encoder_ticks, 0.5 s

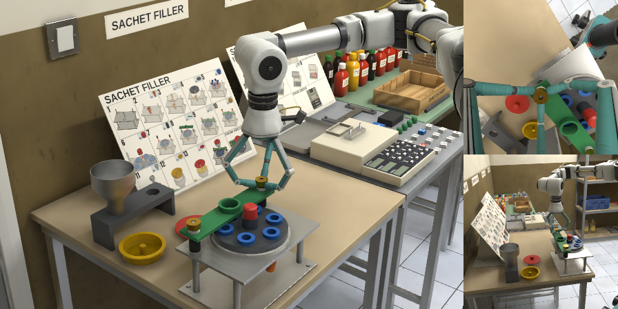R joints 72 82 -78 112 -95 85 126, 397 -381 134, 0 0 -100, 12 99 0, 21, tips 0 -17 167, 15 9 167, -14 9 167. Torso joints 433. Base. Camera 262 724 776, 16 -88 -44, -98 -17 -1
2868,2984,1157,3319,968,3013,3484,21,0,-17,167,15,9,167,-14,9,167,433,0,0,2048

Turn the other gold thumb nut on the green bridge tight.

2880,2985,1144,3318,969,3011,3920,7,0,-10,163,7,3,162,-8,1,162,434,0,0,2048
